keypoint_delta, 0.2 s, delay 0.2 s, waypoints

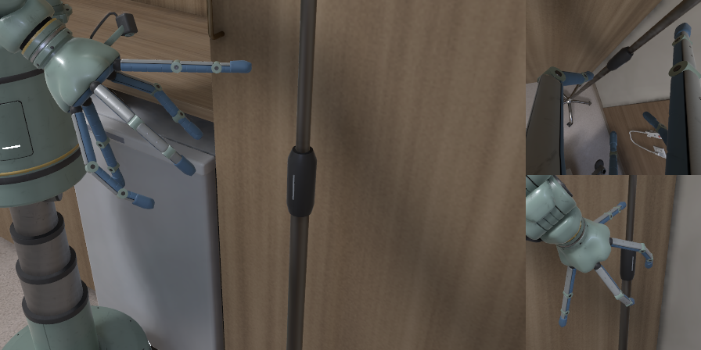R -107 389 655, 71 70 -11, -19 4 -98, 124, tips 0 -69 192, 138 -45 166, 40 55 192, -40 55 192, -138 -45 165. Camera 1576, 0 53 85, 100 0 0

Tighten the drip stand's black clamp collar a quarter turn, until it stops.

R521503491480500533524498518t500501500i499500500m500500500r500500500l500500500
